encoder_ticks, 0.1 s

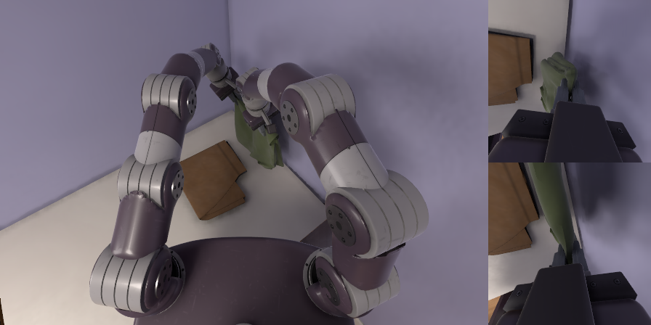R joints -22 22 42 62 -20 52 2, 521 -71 1061, 15 -23 -96, 52 -81 28, 15. L joints -9 67 -10 58 25 51 28, 666 26 1060, 23 -36 -90, 49 -76 43, 11. Torso joints 803. Base. Head 0 58. Camera 14 0 1664, 53 0 -85, 0 -100 0
1799,2304,2526,2754,1817,2641,2067,15,1951,2812,1930,2708,2328,2624,2362,11,803,0,0,2048,2049,2707

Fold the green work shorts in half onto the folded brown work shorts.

1799,2303,2526,2754,1816,2641,2068,9,1951,2811,1931,2710,2329,2623,2360,6,803,0,0,2048,2049,2707
